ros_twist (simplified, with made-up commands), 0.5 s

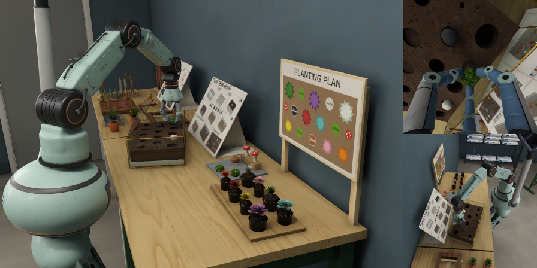R 443 436 116, 0 0 -100, 97 -26 0, 28, tips 0 -22 146, 19 11 146, -20 11 146. Base. Camera 60 -1293 626, 27 91 -32, 95 -30 -4

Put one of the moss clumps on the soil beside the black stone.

twist: {linear: {x: 0.000, y: 0.001, z: -0.044}, angular: {x: 0.00, y: 0.00, z: 0.00}}
gripper: {position: 0.013}
thumb: {thumb_x: 0.000, thumb_y: 0.000, thumb_z: 0.000}
index: {index_x: 0.000, index_y: 0.000, index_z: 0.000}
middle: {middle_x: 0.000, middle_y: 0.000, middle_z: 0.000}
cmd_vel: {linear: {x: 0.000, y: 0.000}, angular: {z: 0.000}}
